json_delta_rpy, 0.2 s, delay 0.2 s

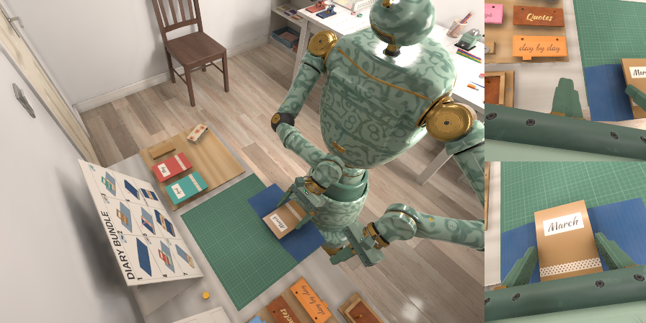R 503 101 41, 68 -1 -73, -2 -100 -1, 89. L 514 301 90, 65 -18 -74, -27 -96 0, 0. Base. Camera 879 345 870, -36 -50 -79, -81 58 0

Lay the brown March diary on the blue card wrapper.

{"right": {"grip": 0.76}}
